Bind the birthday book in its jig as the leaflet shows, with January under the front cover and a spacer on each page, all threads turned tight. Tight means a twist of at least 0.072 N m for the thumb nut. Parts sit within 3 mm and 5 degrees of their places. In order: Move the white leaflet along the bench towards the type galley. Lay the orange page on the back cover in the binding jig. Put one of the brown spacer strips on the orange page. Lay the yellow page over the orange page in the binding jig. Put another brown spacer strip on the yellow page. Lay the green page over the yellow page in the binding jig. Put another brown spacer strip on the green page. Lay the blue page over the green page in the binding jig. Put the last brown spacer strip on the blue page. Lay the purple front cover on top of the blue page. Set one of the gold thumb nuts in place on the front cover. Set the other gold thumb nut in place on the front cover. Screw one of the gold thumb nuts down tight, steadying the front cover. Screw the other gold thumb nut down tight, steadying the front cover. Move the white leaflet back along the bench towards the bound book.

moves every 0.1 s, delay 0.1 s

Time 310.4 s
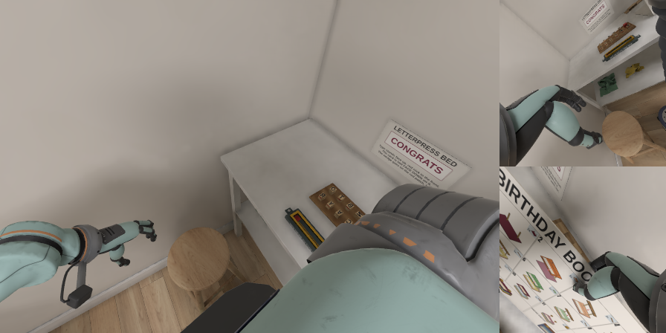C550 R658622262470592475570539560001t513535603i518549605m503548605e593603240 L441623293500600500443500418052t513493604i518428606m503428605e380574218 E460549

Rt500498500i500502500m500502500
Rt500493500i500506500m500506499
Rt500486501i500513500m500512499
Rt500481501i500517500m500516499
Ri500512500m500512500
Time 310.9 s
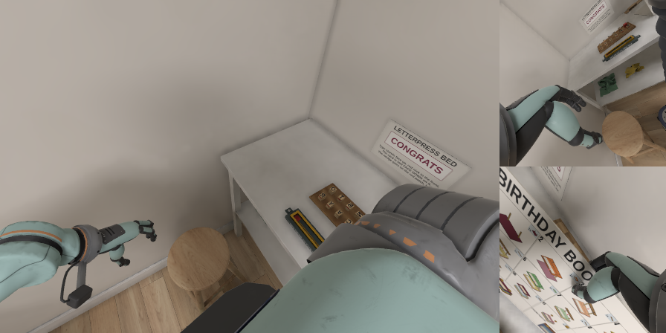C550 R658622262471592475570539560018t513526604i518557605m503556605e593603240 L441623293500600500443500418052t513493604i518428606m503428605e380574218 E460549

Ri500505500
hold
Rt500498500
hold
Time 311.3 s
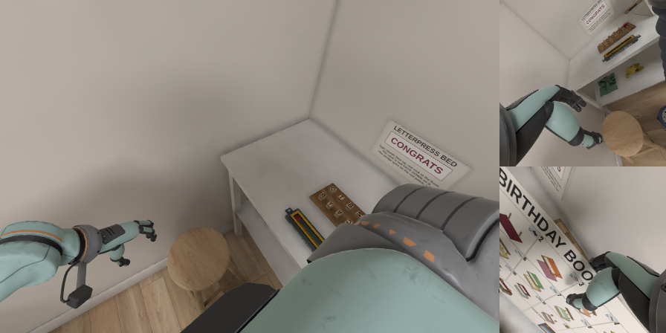C550 R658622262471592475570539560039t513514604i518566605m503566605e593603240 L441623293500600500443500418052t513493604i518428606m503428605e380574218 E460549

R500497500t500497500i500502500m500502500
R501489502t500492500i500507500m500508500e505497502
R503481503t500491500i500508500m500508500
R504476504e512483491
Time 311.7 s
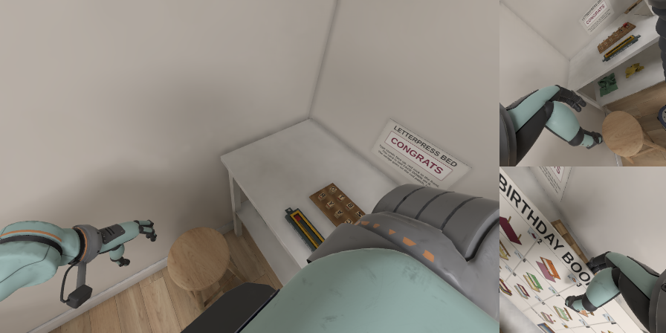C550 R659618263471592475570539560050t513508604i518571605m503571605e595601240 L441623293500600500443500418052t513493604i518428606m503428605e380574218 E460549

R505473505e513477485
R505472505
R504473504i500501500
R504472504
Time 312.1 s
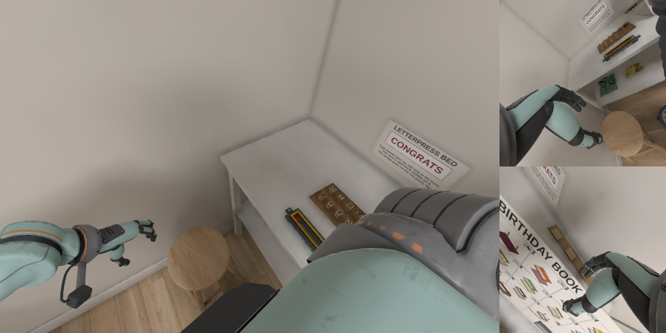C550 R661607265471592474570539560056t513505604i518574605m503574605e601591235 L441623293500600500443500418052t513493604i518428606m503428605e380574219 E460549

R501472502
R492477494e502485486
R483484486e492492479
R477489480e485496474
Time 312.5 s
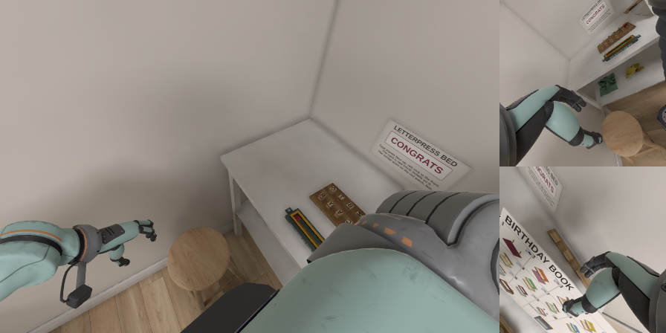C550 R658598263471592475570539560057t513505604i518574605m503574605e601585228 L441623293500600500443500418052t513493604i518428606m503428605e380574218 E460549

R475493478e482498474
R477495480e483502480
R481497485e486502485
R489498492
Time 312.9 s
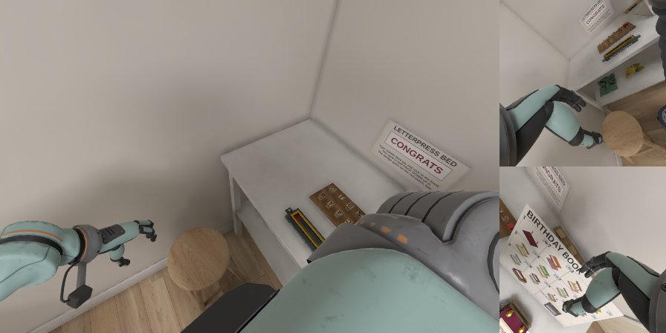C550 R649596255471592475570538560057t513505604i518574605m503574605e594585220 L441623293500600500443500418052t513493604i518428606m503428605e380574219 E460549

hold
hold
hold
hold
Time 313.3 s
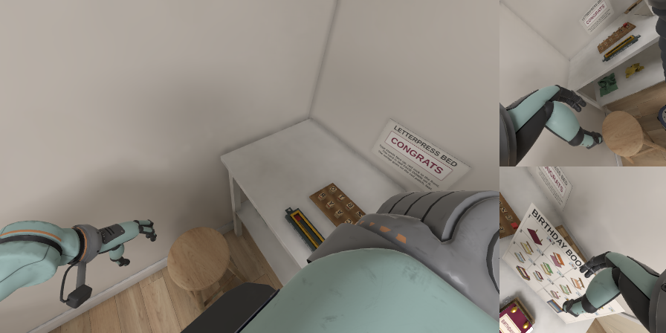C550 R648596254471592475570539560057t513505604i518574605m503574605e593585219 L441622293500600500443500418052t513493604i518428606m503428605e380574218 E460549

hold
hold
hold
hold
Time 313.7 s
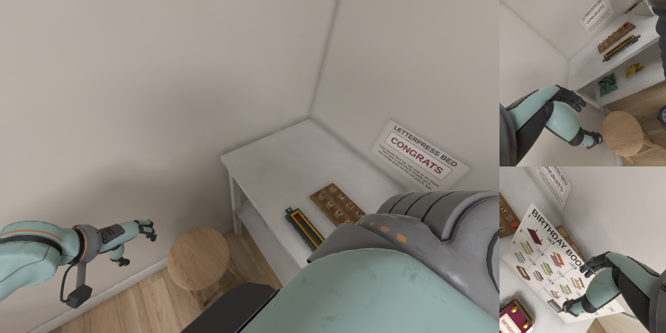C550 R648596254471592475570539560057t513505604i518574605m503574605e594585219 L441623293500600500443500418052t513493604i518428606m503428605e380574219 E460549

hold
hold
hold
hold
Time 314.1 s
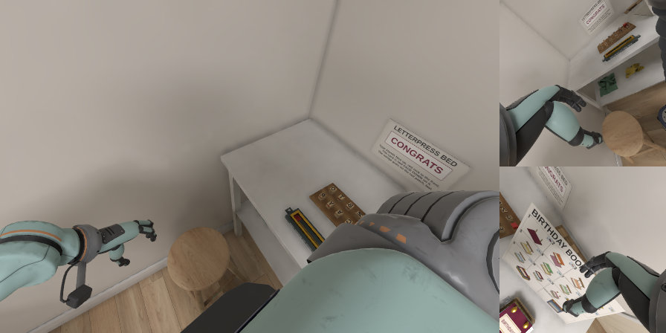C550 R648596254471592475570539560057t513505604i518574605m503574605e594585219 L441622293500600500443500418052t513493604i518428606m503428605e380574219 E460549

done
